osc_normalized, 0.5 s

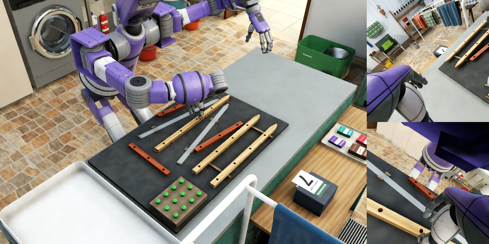R 457 8 58, 4 1 -100, -99 9 -4, 32, tips 15 23 125, 23 70 126, 6 70 125, -10 41 63. L 472 387 229, 0 0 -100, -97 25 0, 96, tips 15 12 123, 21 -106 124, 4 -106 125, -13 -107 122. Base. Camera 1208 -872 1007, -52 55 -65, 73 68 0

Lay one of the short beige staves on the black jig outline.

[0.126, -0.009, 0.143, 0.002, 0.010, -0.561, 0.34, 0.002, 0.007, 0.000, 0.000, 0.000, 0.000, 0.000, 0.000, 0.000, 0.000, -0.002, 0.006, 0.000, 0.000, 0.000, 0.000, 0.000, 0.000, -1.00, 0.000, 0.000, 0.000, 0.000, 0.000, 0.000, 0.000, 0.000, 0.000, 0.000, 0.000, 0.000, 0.000, 0.000, 0.000]
